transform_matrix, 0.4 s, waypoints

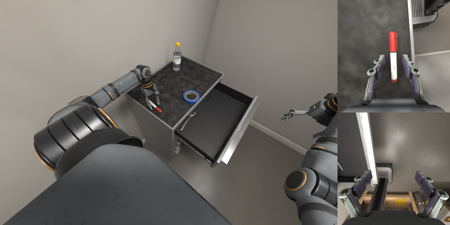R 642 -216 1141, 0 0 -100, 0 -100 0, 106. L 417 443 984, -3 -25 -97, -99 12 0, 46. Camera 110 49 1595, 43 37 -82, 65 -76 0
right matrix: 1.000 0.000 -0.002 0.642 0.000 -1.000 -0.002 -0.216 -0.002 0.002 -1.000 1.141; gripper: 0.106
left matrix: -0.120 -0.992 -0.030 0.417 -0.961 0.124 -0.246 0.443 0.248 -0.001 -0.969 0.984; gripper: 0.046

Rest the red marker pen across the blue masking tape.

right matrix: 1.000 0.000 -0.001 0.642 0.000 -1.000 -0.002 -0.216 -0.001 0.002 -1.000 1.140
left gripper: 0.000
